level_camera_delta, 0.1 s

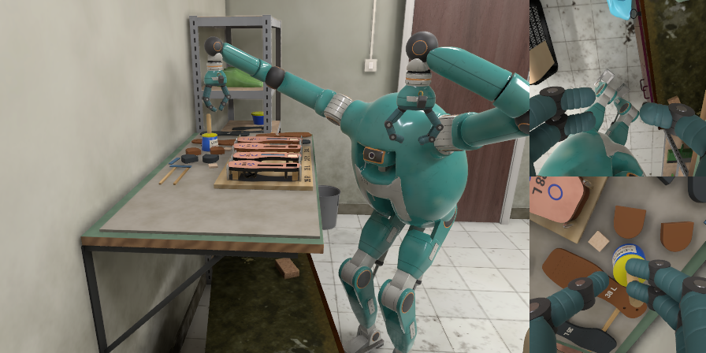R -193 276 1650, 1 100 -1, -89 0 -45, 14, tips 0 -16 143, 12 15 145, -12 15 145. L 372 267 1028, 0 100 0, -98 0 21, 35, tips 0 27 130, 12 -26 131, -12 -26 131. Base. Camera 466, 0 33 95, 100 1 0

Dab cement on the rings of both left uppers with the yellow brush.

R472496527501511501512t500494502i500507503m500506503 L500500500t500500500i500501500m500501500 B500500500
